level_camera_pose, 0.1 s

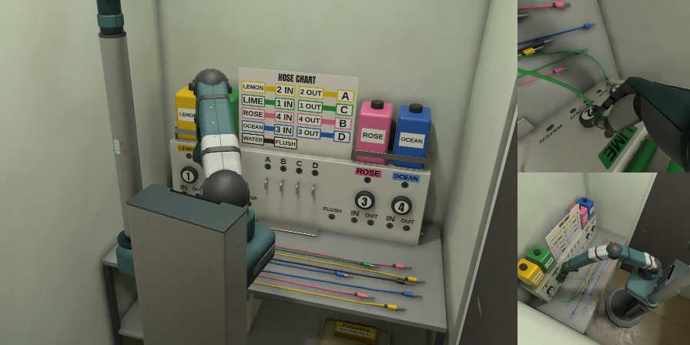R -159 823 1682, 54 77 34, -84 49 23, 3, tips 17 33 124, 16 59 126, 7 45 63. Base. Camera 1072, 0 45 89, 100 -1 0
R460706670554577534416549523003t500500500i500500500m500500500 B500500500

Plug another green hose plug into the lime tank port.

R460706670554577534416550523000t502513496i502487496
